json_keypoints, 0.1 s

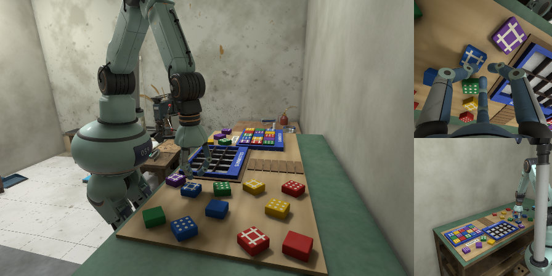R 376 -252 68, -1 1 -100, 14 99 1, 21, tips 0 -19 146, 16 9 147, -16 9 147. Base. Camera 597 -852 366, -27 92 -29, 96 26 -5
{"arm": {"points": [376.6, -253.1, 187.7, 373.1, -272.4, 67.6, 378.7, -231.4, 67.9], "thumb": [0.0, -18.9, 146.4], "index": [16.1, 9.1, 147.1], "middle": [-16.3, 9.1, 146.9]}, "base": [0.0, 0.0, 0.000]}

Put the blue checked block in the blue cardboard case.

{"arm": {"points": [375.8, -272.5, 181.7, 372.4, -292.3, 61.6, 378.4, -251.6, 61.8], "thumb": [0.0, -19.1, 146.5], "index": [16.1, 9.0, 147.1], "middle": [-16.2, 8.9, 146.9]}, "base": [-0.1, 0.1, 0.000]}
